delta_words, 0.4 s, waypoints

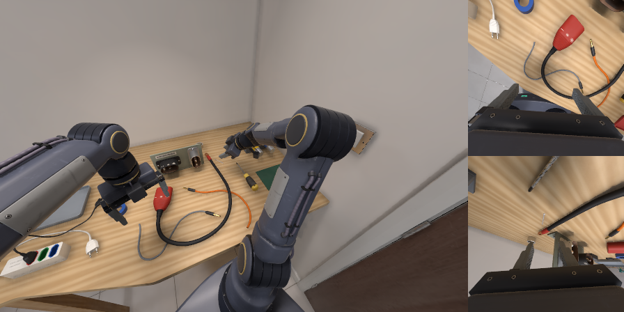R -49 490 579, -60 70 38, -34 20 -92, 50. L -249 398 236, 0 100 0, 70 0 72, 110. Camera 593, 0 67 75, 100 0 0

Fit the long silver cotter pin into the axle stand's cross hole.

R left 8 down 20 away 21 tipnear 7 cw 11 tipleft 10 L right 0 tipaway 0
